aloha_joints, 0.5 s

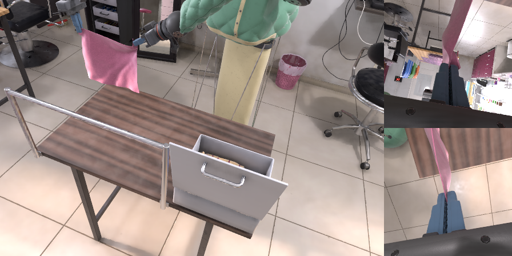R joints 68 70 -66 111 93 -92 -65, 687 -416 1103, -5 17 -98, 96 28 0, 2. L joints 123 16 -137 125 -30 -17 -40, 611 -160 1116, 20 -80 -56, 97 24 -1, 2. Torso joints 781. Camera 1330 587 1653, -62 -38 -69, -60 80 10
[2.141, 0.273, -2.388, 2.179, -0.520, -0.290, -0.690, 0.02, 1.194, 1.214, -1.146, 1.944, 1.628, -1.605, -1.143, 0.02, 0.781]

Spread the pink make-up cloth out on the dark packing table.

[2.169, 0.233, -2.418, 2.195, -0.469, -0.348, -0.682, 0.03, 1.212, 1.214, -1.160, 1.958, 1.605, -1.617, -1.130, 0.04, 0.781]
